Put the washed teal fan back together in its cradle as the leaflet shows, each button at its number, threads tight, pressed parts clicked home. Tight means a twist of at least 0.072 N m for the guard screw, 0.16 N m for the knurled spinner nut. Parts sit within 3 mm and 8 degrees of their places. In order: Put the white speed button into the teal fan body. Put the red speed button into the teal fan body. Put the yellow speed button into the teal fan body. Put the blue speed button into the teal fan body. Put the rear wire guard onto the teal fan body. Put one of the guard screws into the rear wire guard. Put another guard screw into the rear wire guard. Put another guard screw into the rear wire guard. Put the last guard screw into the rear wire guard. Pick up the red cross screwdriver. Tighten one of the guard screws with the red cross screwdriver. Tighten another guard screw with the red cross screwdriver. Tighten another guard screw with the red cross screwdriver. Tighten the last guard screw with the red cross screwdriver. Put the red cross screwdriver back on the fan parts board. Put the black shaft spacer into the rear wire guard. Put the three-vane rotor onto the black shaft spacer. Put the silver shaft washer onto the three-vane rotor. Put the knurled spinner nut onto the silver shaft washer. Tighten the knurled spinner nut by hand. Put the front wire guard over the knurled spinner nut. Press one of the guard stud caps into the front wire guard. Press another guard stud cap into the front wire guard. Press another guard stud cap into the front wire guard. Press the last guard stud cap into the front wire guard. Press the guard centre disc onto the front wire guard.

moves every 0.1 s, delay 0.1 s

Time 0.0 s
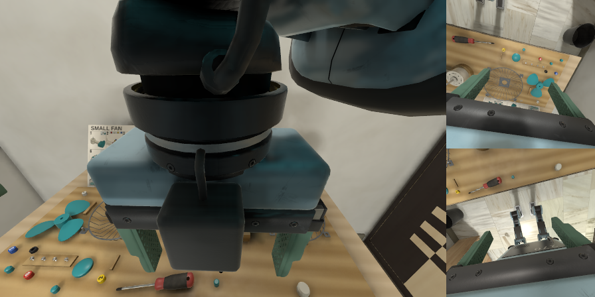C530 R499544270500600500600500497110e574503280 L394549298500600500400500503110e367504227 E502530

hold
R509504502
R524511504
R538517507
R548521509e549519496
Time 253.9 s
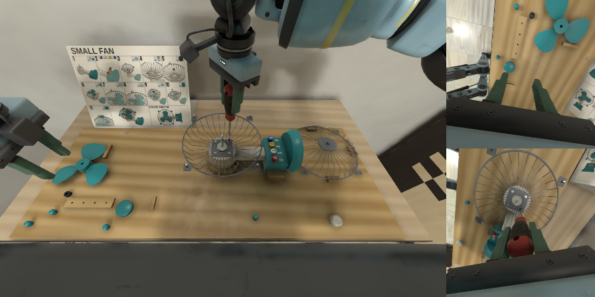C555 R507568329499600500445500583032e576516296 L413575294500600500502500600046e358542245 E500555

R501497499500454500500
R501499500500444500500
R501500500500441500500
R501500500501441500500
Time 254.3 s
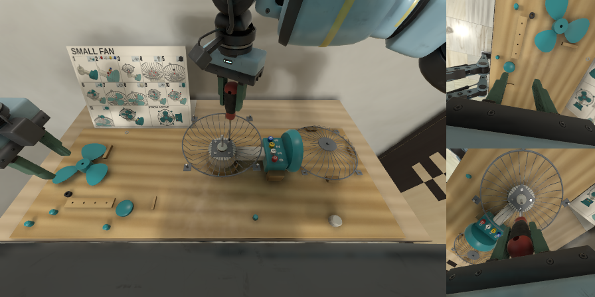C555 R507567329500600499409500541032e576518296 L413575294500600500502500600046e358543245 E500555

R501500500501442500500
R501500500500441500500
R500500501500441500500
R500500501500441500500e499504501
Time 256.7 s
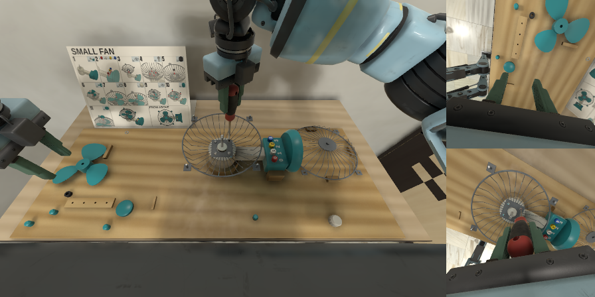C555 R507568330500600501578500563032e575528299 L413575294500600500502500600046e358543245 E500555

R500501500500524500500
R501502501500546500500
R501502501500557500500
R501502501500559500500
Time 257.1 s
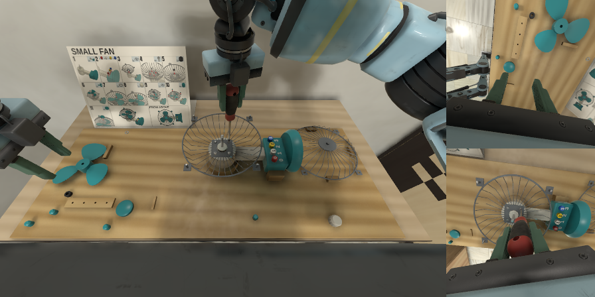C555 R507568330500600501597500522032e575528299 L413575294500600500502500600046e358543245 E500555

R501503500500559500500
R501503500500559500500
R501503500500560500500e502496499
R501503500500559500500
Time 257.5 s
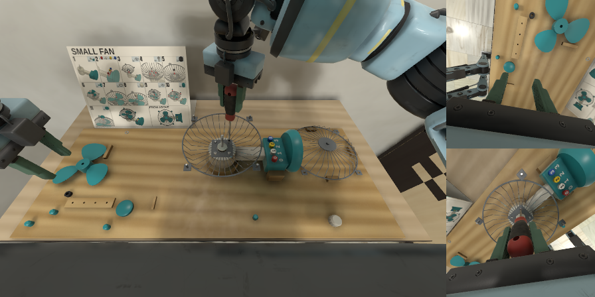C555 R507568330501600501580500440032e575527298 L413575294500600500502500600046e358543245 E500555

R501503500500559500500
R501503500500559500500
R501503500500560500500
R501503500500560500500
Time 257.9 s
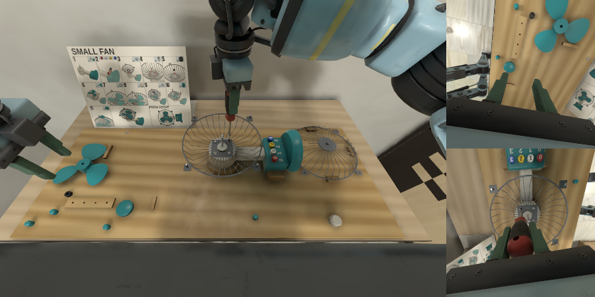C555 R507568330501600500505500400032e575525298 L413575294500600500502500600046e358543245 E500555

R500503499500559500500e502493498
R500503499500560500500
R500503499500559500500
R500503500499559500500
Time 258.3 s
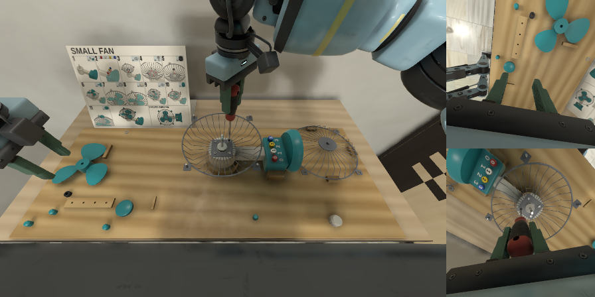C555 R507568329501600499427500432032e576522297 L413575294500600500502500600046e358542245 E500555

R500503500499559500500
R499503500499560500500
R499503500500560500500
R499503500500559500500
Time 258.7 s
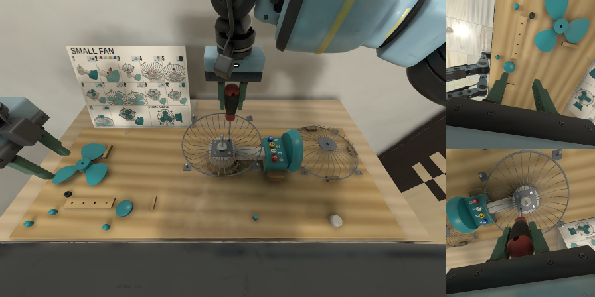C555 R507568329500600499401500513032e576521297 L413575294500600500502500600046e358542245 E500555

R499503500500559500500
R499503501499556500500
R500503501499535501500
R500503500500513500500
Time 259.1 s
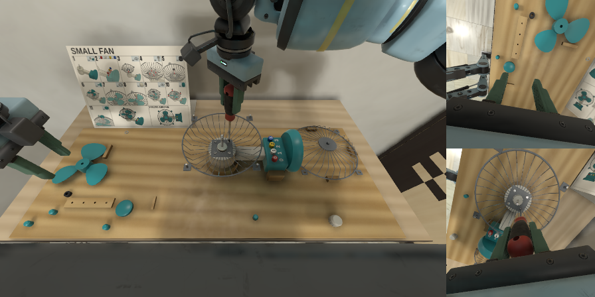C555 R507568329499600499441500580032e576518296 L413575294500600500502500600046e358542245 E500555

R500503500500503500500
hold
R500502500
R500499500
R500495500500496500500
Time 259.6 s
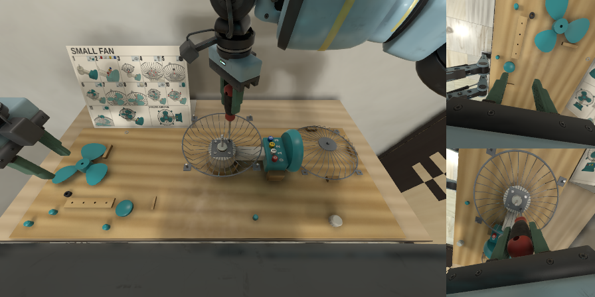C555 R507568329499600500445500583032e576518296 L413575294500600500502500600046e358542245 E500555

R501494500500475500500e500496499
R501497500500453500500
R501500500500444500500
R501501500500442500500
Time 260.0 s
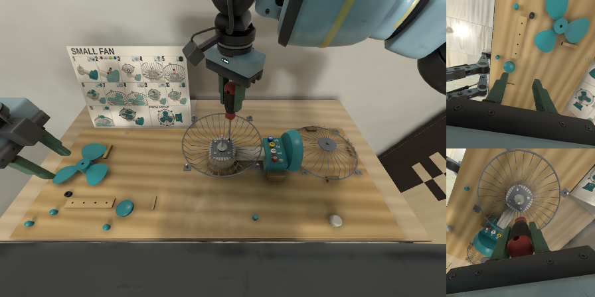C555 R507567329499600499426500567032e576518296 L413575294500600500502500600046e358542245 E500555

R501500500500441500500
R501499500501441500500
R500500500501441500500
R500500500500441500500
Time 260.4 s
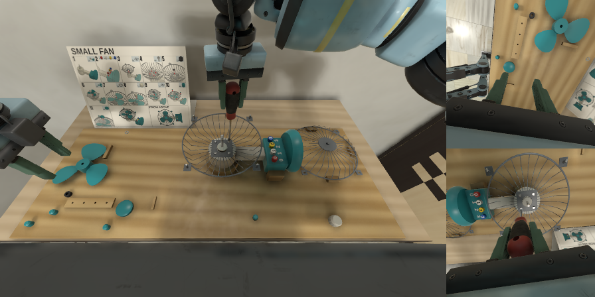C555 R507567329500600499403500477032e576521297 L413575294500600500502500600046e358543245 E500555

R501500501500441500500
R501500501500442500500
R500500501500441500500e500502500
R500500501500441500500
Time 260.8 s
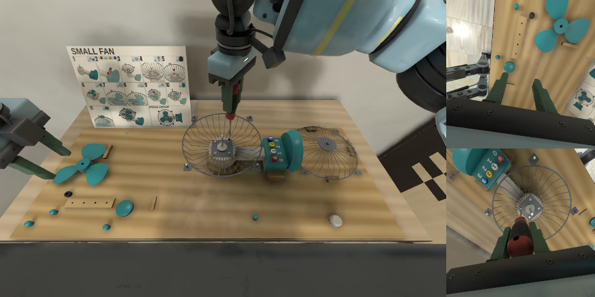C555 R508567330501600499455500411032e576524298 L413575294500600500502500600046e358543245 E500555

R500499501501441500500
R499499500501442500500
R499500500500441500500
R499501500500441500500
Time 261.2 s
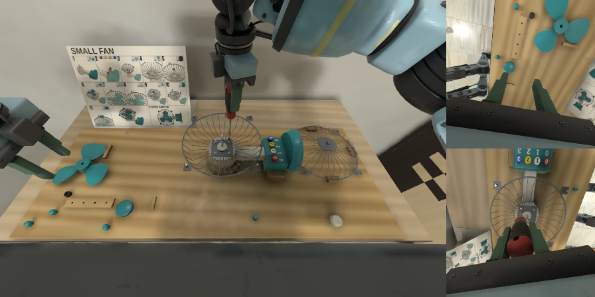C555 R507567330501600501539500408032e575525298 L413575294500600500502500600046e358542245 E500555

R499500501500441500500
R499499501501441500500e500499500
R499500500501441500500
R500500499500441500500
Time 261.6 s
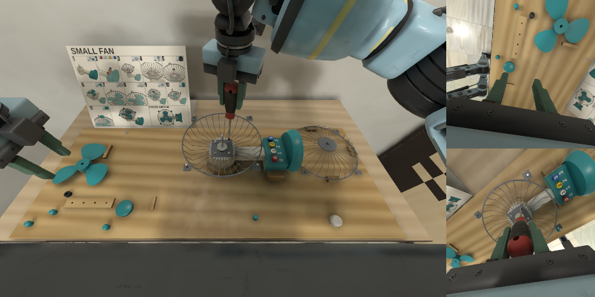C555 R507567330500600501592500461032e575527298 L413575294500600500502500600046e358542245 E500555

R500501500500442499500
R499500500501445499500
R499502499500465500500
R500505499500487500500
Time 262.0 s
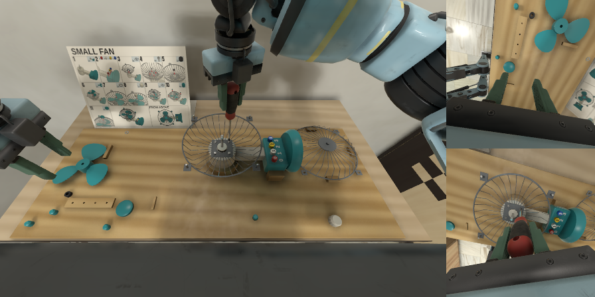C555 R507567330500600501585500553032e575528298 L413575294500600500502500600046e358543245 E500555

hold
R500502500
hold
hold
